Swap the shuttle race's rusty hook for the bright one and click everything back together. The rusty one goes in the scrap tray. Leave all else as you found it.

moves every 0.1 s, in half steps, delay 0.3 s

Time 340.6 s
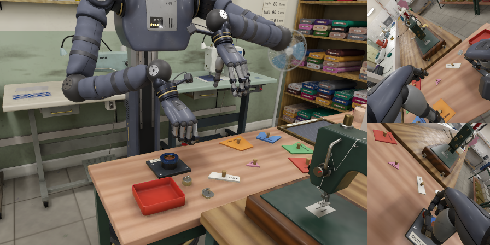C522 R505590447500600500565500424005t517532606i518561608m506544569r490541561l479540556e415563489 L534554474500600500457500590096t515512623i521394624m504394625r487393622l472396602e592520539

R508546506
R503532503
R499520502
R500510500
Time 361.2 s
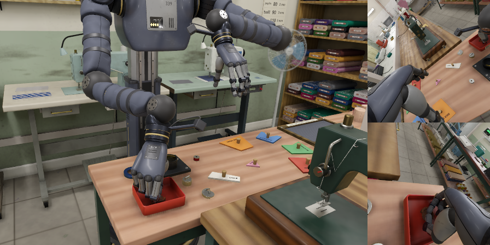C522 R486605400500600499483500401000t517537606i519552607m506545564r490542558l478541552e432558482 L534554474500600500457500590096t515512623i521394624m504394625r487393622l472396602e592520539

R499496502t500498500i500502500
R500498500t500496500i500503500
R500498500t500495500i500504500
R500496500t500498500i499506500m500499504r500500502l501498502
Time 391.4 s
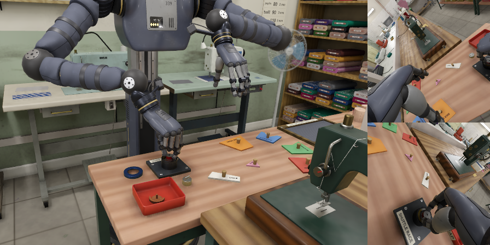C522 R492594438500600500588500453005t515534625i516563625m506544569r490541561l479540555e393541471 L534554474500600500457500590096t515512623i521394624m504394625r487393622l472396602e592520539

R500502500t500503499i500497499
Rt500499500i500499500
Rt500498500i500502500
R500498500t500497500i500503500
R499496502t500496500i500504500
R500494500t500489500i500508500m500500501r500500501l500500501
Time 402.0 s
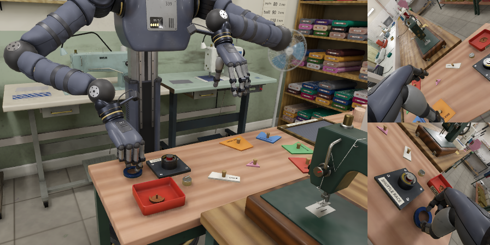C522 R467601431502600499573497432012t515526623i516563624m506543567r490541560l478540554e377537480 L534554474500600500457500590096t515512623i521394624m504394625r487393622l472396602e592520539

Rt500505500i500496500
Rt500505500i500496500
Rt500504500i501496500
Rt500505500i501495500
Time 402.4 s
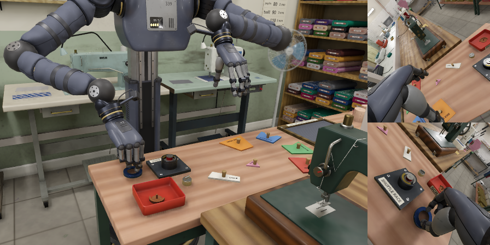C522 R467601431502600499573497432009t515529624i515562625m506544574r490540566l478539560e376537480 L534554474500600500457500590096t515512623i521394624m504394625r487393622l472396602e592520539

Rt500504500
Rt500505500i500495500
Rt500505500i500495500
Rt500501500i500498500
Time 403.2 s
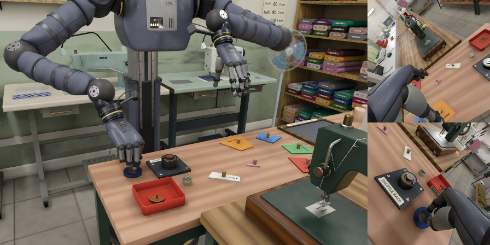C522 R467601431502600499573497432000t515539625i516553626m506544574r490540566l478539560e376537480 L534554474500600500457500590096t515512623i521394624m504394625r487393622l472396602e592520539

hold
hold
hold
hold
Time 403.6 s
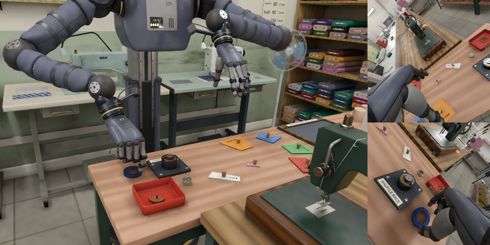C522 R467598430500600500573500432036t515512625i515582626m506544575r490540566l478539560e377536478 L534554474500600500457500590096t515512623i521394624m504394625r487393622l472396602e592520539

hold
Rt500499500i500502500
Rt500493501i500508501
Rt500485500i500515500
Rt500482498i500517498
Rt500485498i500513498
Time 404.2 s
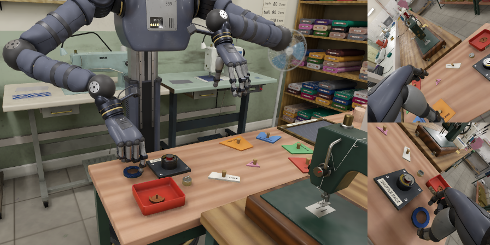C522 R467598430500600500573500432040t515509625i515585625m506544575r490540566l478539560e377536478 L534554474500600500457500590096t515512623i521394624m504394625r487393622l472396602e592520539

hold
hold
hold
hold
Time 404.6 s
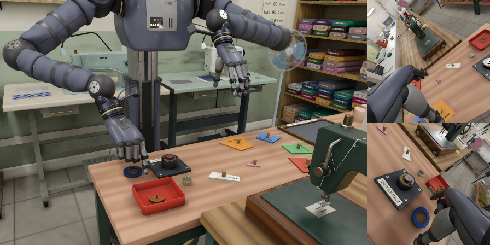C522 R467598430500600500573500432070t515489623i515605624m506544575r490540566l478539560e377536478 L534554474500600500457500590096t515512623i521394624m504394625r487393622l472396602e592520539

hold
Rt500510502i500488502
Rt500516501i500482498
Rt500515499i500484496
Rt500510494i500491493
Rt500505493i500496493
Rt500503494
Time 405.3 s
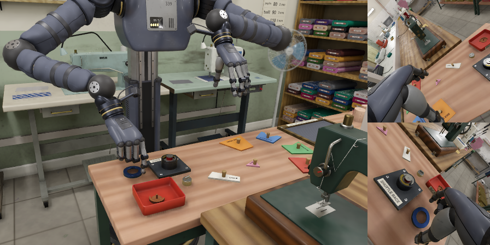C522 R467598430500600500573500432052t515500625i515590624m506544575r490540566l478539560e377536478 L534554474500600500457500590096t515512623i521394624m504394625r487393622l472396602e592520539

Rt500503496i499500500
Rt499501498i500500499
Rt499501498
Rt500501499
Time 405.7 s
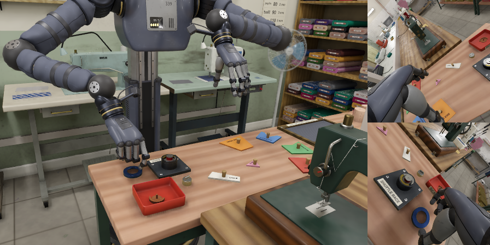C522 R467598430500600500573500432040t515508617i515584616m506544575r490540566l478539560e377536478 L534554474500600500457500590096t515512623i521394624m504394625r487393622l472396602e592520539

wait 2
R499506502
R500512503
R500516503
R502518504
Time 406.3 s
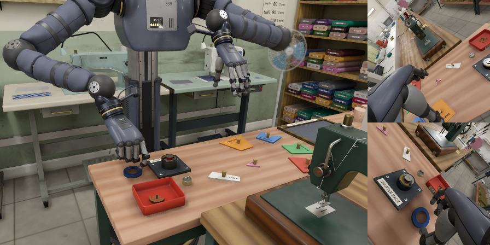C522 R467598430500600500573500432038t515510615i515584615m506544575r490540566l478539560e377536478 L534554474500600500457500590096t515512623i521394624m504394625r487393622l472396602e592520539

R502520504
R502518501
R500516500
R500514500
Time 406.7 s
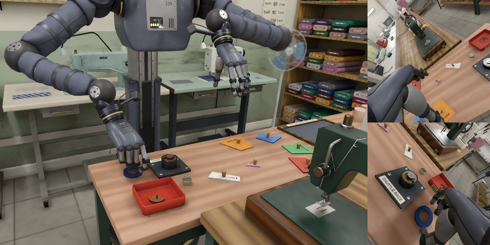C522 R467602431500600500573500432038t515510615i515584615m506544575r490540566l478539560e377537479 L534554474500600500457500590096t515512623i521394624m504394625r487393622l472396602e592520539

R500510500
R500506500
hold
hold
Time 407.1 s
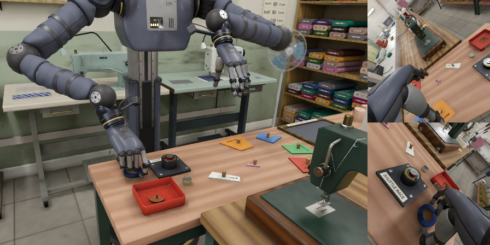C522 R467606431500600500573500432038t515510615i515584615m506544575r490540566l478539560e378539480 L534554474500600500457500590096t515512623i521394624m504394625r487393622l472396602e592520539

R500494500t501497503i500504506
R500482500t500489510i500509511
R500478500t499488509
R500480500t499493505i500506504
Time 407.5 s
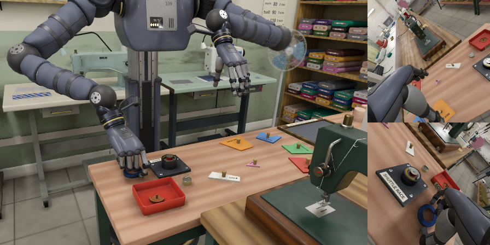C522 R467606431500600500573500432038t515510615i515584615m506544575r490540566l478539560e378539480 L534554474500600500457500590096t515512623i521394624m504394625r487393622l472396602e592520539

R500488500t502497501i500503500
Rt501499500
R500500500
hold
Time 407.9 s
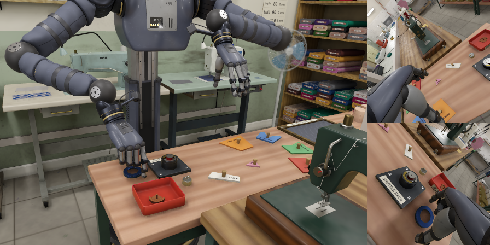C522 R467601431500600500573500432056t515498625i515595626m506544575r490540566l478539560e377537479 L534554474500600500457500590096t515512623i521394624m504394625r487393622l472396602e592520539

hold
Rt500499500i500502500
Rt500496500i500505500
Rt500493499i500507499
Rt500492499i500507499
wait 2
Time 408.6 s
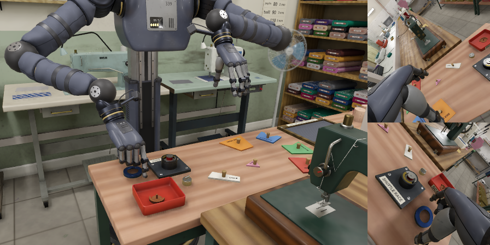C522 R467601431500600500573500432062t515495624i515600625m506544575r490540566l478539560e377537479 L534554474500600500457500590096t515512623i521394624m504394625r487393622l472396602e592520539

hold
hold
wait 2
R500500500500502500500t500512501i500493501
R500502500500504500500t500516501i500488501
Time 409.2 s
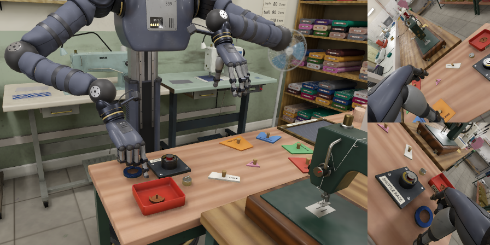C522 R467601431500600500573500432070t515488623i515604624m506544575r490540566l478539560e377537479 L534554474500600500457500590096t515512623i521394624m504394625r487393622l472396602e592520539

R500504500500506500500t500514500i500489500
R500504500498506499500t500505500i500494499
R500502500498506499500t500506500i500499500
R502502501500506500500t500501500i500498500
R502504501500506500500
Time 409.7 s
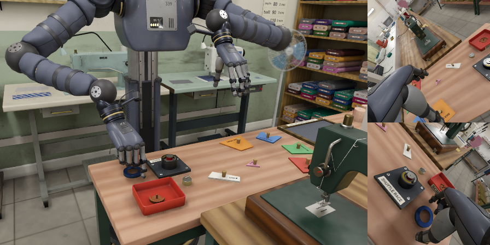C522 R467602431500600500572500430049t515503624i515591626m506544575r490540566l478539560e377538480 L534554474500600500457500590096t515512623i521394624m504394625r487393622l472396602e592520539

R500504500498506499500
R500502500498506499500
R500502500500506500500
R500502500500506500500
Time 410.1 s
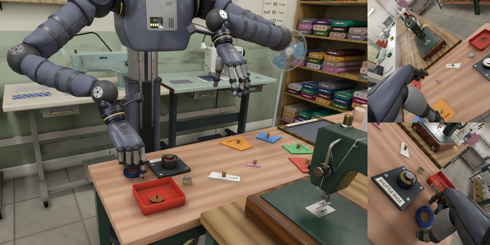C522 R467603431500600499568499427045t516506624i515588626m506544575r490540566l478539560e378539481 L534554474500600500457500590096t515512623i521394624m504394625r487393622l472396602e592520539

R500502500498504499500
hold
R500500500500502500500
hold
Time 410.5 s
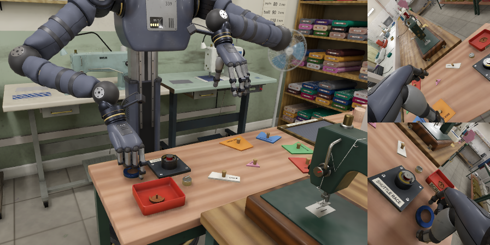C522 R467603431501600499565498424045t516505624i515588626m506544575r490540566l478539560e378541482 L534554474500600500457500590096t515512623i521394624m504394625r487393622l472396602e592520539

hold
Rt500505500i500497500
Rt500506500i500496500
Ri500496500
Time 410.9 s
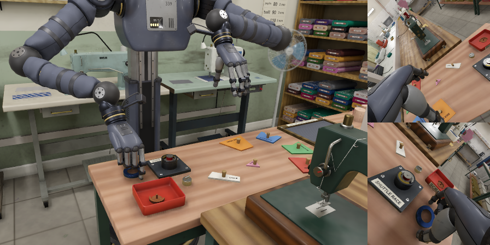C522 R467603431501600499564498423046t515505624i515588626m506544575r490540566l478539560e378541482 L534554474500600500457500590096t515512623i521394624m504394625r487393622l472396602e592520539

Rt500505500i500496500
Rt500505500i500496500
Ri500495500
Rt500504500i500495500
R500500500t500504500i500495500
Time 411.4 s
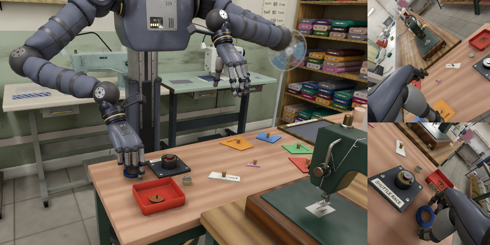C522 R467603431501600499564498423038t515510624i515583626m506544575r490540566l478539560e378541482 L534554474500600500457500590096t515512623i521394624m504394625r487393622l472396602e592520539

Ri500495500
Rt500502500i500497499
Rt500505500i500495499m500500497r500500497l501500498
hold
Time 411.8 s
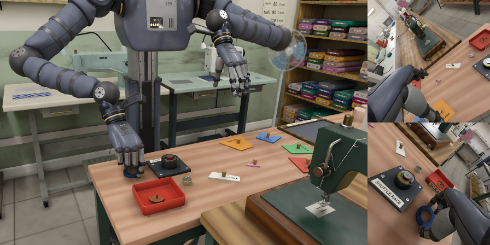C522 R467603431501600499564498423031t515514624i515577626m506544575r490540566l478539560e378541482 L534554474500600500457500590096t515512623i521394624m504394625r487393622l472396602e592520539

Rt500506500m500500497r500500497l501500497
Ri501495500m500500497r500500497
Rm500500497l500500498
Rm500500497r500501498l500501498
R498500506
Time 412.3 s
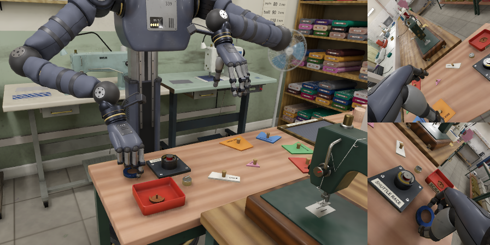C522 R467603431501600499564498423030t515515624i515577625m506544571r490540563l479539557e378541482 L534554474500600500457500590096t515512623i521394624m504394625r487393622l472396602e592520539

R494500510500502500500
R487500521500504500500
R483502530500506500500
R479500537500506500500
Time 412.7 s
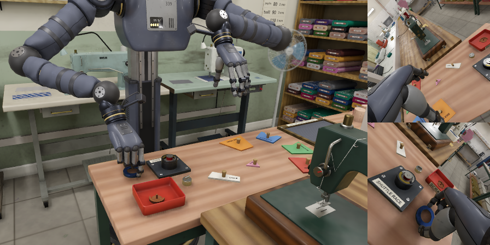C522 R467603432501600498564498423030t515515625i515577625m506544568r490541561l479540555e378541482 L534554474500600500457500590096t515512623i521394624m504394625r487393622l472396602e592520539

R476500540500506500500
R478502539500508500500
R479502537500508500500
R483500530
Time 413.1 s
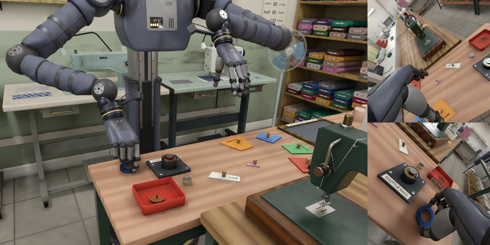C522 R463603438501600498560498420030t515515625i515577625m506544568r490541561l479540555e374540486 L534554474500600500457500590096t515512623i521394624m504394625r487393622l472396602e592520539

R489500522500504500500
R494502513
R496502507
hold
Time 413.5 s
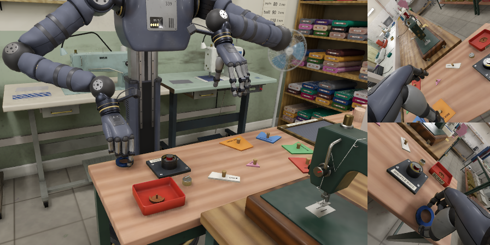C522 R459603446501600498556498417030t515515625i515577625m506544568r490541561l479540555e369539490 L534554474500600500457500590096t515512623i521394624m504394625r487393622l472396602e592520539

R499500502
hold
hold
R497502503t500504500i500496500r500500499
R496500505t500501500i500499500
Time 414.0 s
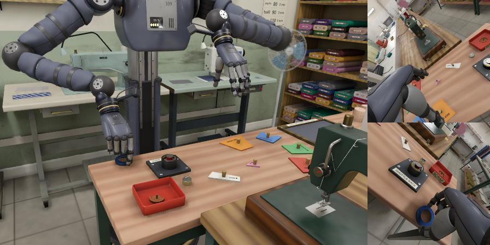C522 R458603447501600498556498417030t515515625i515577625m506544568r490541561l479540555e368539492 L534554474500600500457500590096t515512623i521394624m504394625r487393622l472396602e592520539

Rt500499500i500501500r500500501
Rt500498500i500502500r500500501
R500504500497500497500t500496500i500503500
R502506501492500494500t500495500i500504500e494500508
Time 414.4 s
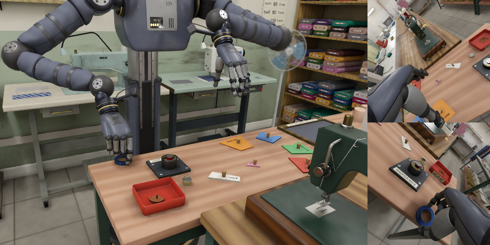C522 R458603448501600498556498417031t515515625i515577626m506544568r490541560l479540555e367538492 L534554474500600500457500590096t515512623i521394624m504394625r487393622l472396602e592520539

R500506503487500491500t500497500i500504500m500500503r500500502l500500502
R497506503487500491500i500504500m500500505l500498503
R497504503488500492500m500500505r500500502
R499504502490500494500r500500502l501499503
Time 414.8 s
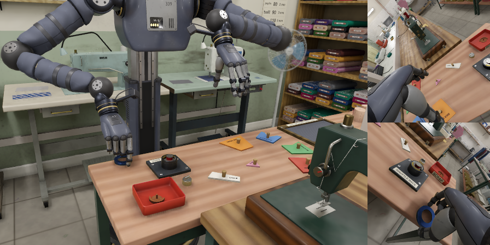C522 R458604448504600494555493417037t515510625i515581626m506544568r490541561l479540555e367538493 L534554474500600500457500590096t515512623i521394624m504394625r487393622l472396602e592520539

R502502501494500495500m500500502r500500502
R500502500i500499500r500500502
hold
hold
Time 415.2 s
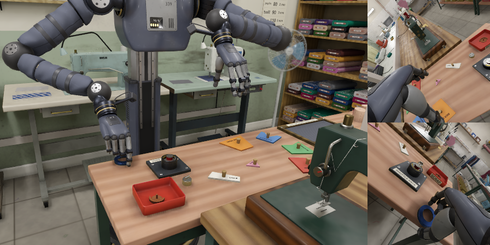C522 R458605448510598486555483418039t515510625i515584626m506544573r490541564l479539558e365539497 L534554474500600500457500590096t515512623i521394624m504394625r487393622l472396602e592520539

Rt500503500i500497500
Rt500504500i500496500
Ri500496500
Rt500503500i500495500
R500500500t500503500i500495500
Rt500504500i500495500
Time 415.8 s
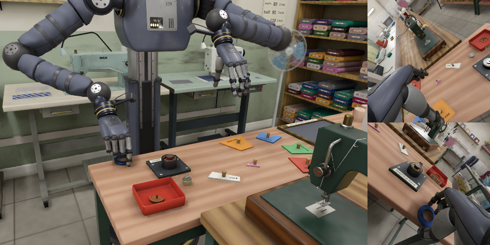C522 R458605448510598485555482418036t515512625i515582626m506544574r490541565l479539559e365540498 L534554474500600500457500590096t515512623i521394624m504394625r487393622l472396602e592520539

Rt500500499i500498500
Rt501504499i501494499m500500498r500500499l500500499
Rt501505499m500500497r500500497l500500498
Rt500506500i501493499m500500497l500500497
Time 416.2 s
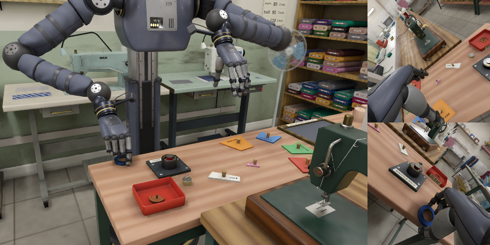C522 R458605448510598485555482418032t515514625i515579626m506544574r490541565l479539559e365540498 L534554474500600500457500590096t515512623i521394624m504394625r487393622l472396602e592520539

Rm500500497r500500497
Rm500500497r500500497l501501497
Rm500500497
Rm500500497r500501498l500501498
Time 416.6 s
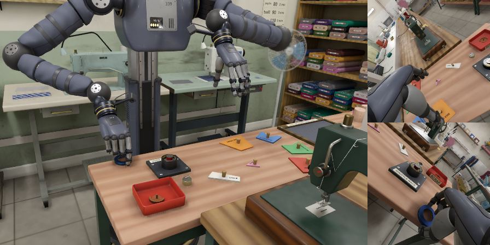C522 R458605448510598485555482418031t515515624i515578625m506544571r490541563l479539557e365540498 L534554474500600500457500590096t515512623i521394624m504394625r487393622l472396602e592520539

R500498500
R500496500
R500492500
R500490500
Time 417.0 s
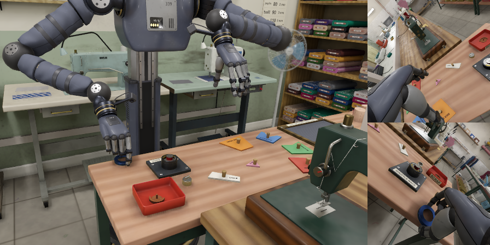C522 R458605448510598485555482418030t515515624i515578625m507544567r490541560l479540554e365540498 L534554474500600500457500590096t515512623i521394624m504394625r487393622l472396602e592520539

R501488498
R503486500
R507486495t500505500i500495500r499500499
R512488489t500505500i500496500
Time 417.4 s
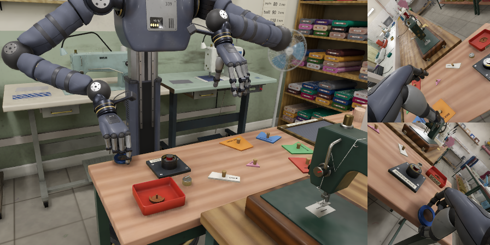C522 R457604448510598485555482418030t515515624i515577625m507544567r490541560l479540554e364539497 L534554474500600500457500590096t515512623i521394624m504394625r487393622l472396602e592520539

R519490487i500496500
R519494487t500502500i499499500m500500508r500499507l500499506
R512498492t500504500i499498501
Rt500499500i500497501
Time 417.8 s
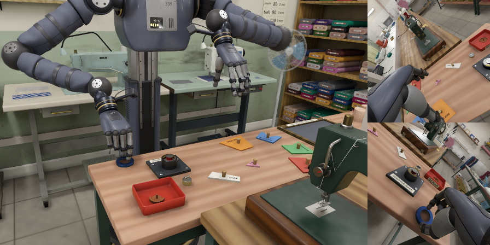C522 R459601446510598485555482418019t515523624i516569625m507544567r490541559l478540554e365539496 L534554474500600500457500590096t515512623i521394624m504394625r487393622l472396602e592520539

R500500500i500496500
Ri501494500
Ri500494500
Ri500495500
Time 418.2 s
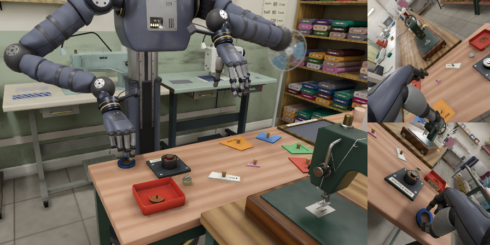C522 R462600445510598485555482418015t515525624i515566626m507543574r490540566l478539560e367541495 L534554474500600500457500590096t515512623i521394624m504394625r487393622l472396602e592520539

Ri500494500
Ri501494500
Ri501494500
Ri501494499
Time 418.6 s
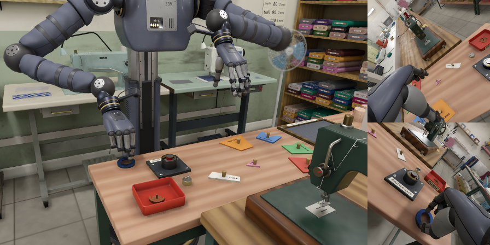C522 R462600445510598485555482418014t515523624i516560626m507544575r490540566l478539560e367540495 L534554474500600500457500590096t515512623i521394624m504394625r487393622l472396602e592520539

Rt500505499m500500499l501500499
Rt501508499i501495498m500500497r500500497l501500497
Rt500507499
Rt500505500i500497499m500500497r500500497l501500497
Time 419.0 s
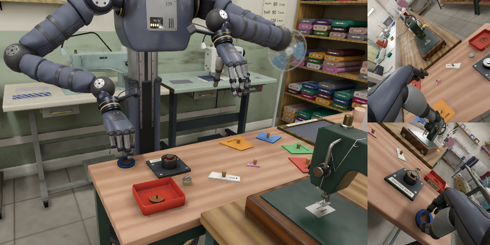C522 R462600445510598485555482418010t515523624i517553626m507544575r490540566l478539560e367540495 L534554474500600500457500590096t515512623i521394624m504394625r487393622l472396602e592520539

Rt499502501i499502501m500500502r500500502l500500502
Rt499502501r500500503
Rt500504501
Rt500505500
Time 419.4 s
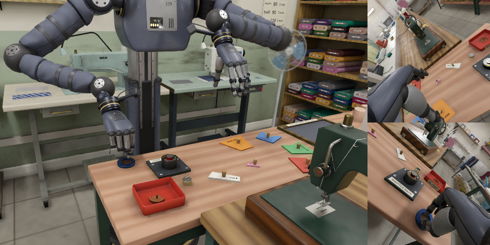C522 R462600445510598485555482418000t515531623i517548624m507544571r490540563l479539557e367540495 L534554474500600500457500590096t515512623i521394624m504394625r487393622l472396602e592520539

R501498496502502501500t500497500i498511501
R503498481507504504500t500487500i498521500
R505496470512504508500t500484500i499522500
R505496470513506509500
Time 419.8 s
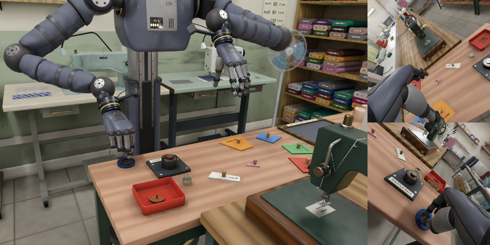C522 R462600445510598485555482418000t515534625i517551625m507544574r490540566l479539559e367541495 L534554474500600500457500590096t515512623i521394624m504394625r487393622l472396602e592520539

R504496477513506509500
R502496488513506509500
R503496497512506508500
hold
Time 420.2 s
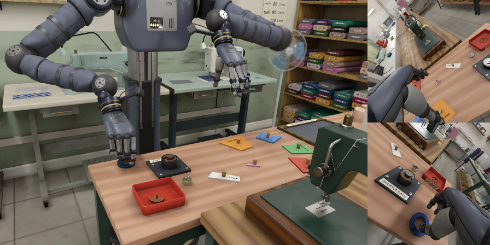C522 R462600439504600494552492415024t515519624i515574625m507544574r490540566l479539559e371541490 L534554474500600500457500590096t515512623i521394624m504394625r487393622l472396602e592520539

hold
hold
hold
Rt500498501i499503501
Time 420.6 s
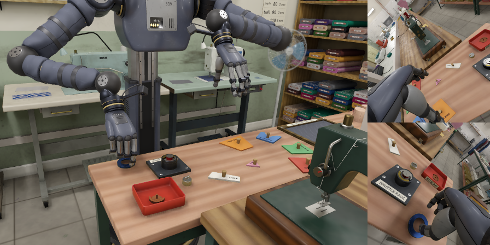C522 R463599438500600500549500413026t515518624i515575625m507544574r490540566l479539559e374541486 L534554474500600500457500590096t515512623i521394624m504394625r487393622l472396602e592520539

Rt500490501i499512501
Rt500479501i500522500
Rt500475499i500525498
Rt501480497i501518497
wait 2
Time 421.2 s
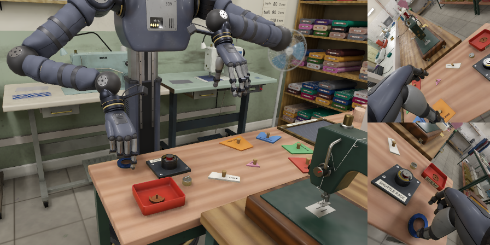C522 R463599438500600500549500413043t515508626i514588627m507544574r490540566l479539559e374541486 L534554474500600500457500590096t515512623i521394624m504394625r487393622l472396602e592520539

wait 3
Rt500505501i500488502
R500502500t500511501i500482498
R500504500t499514501i499484496
R500506500t500512497i500487486
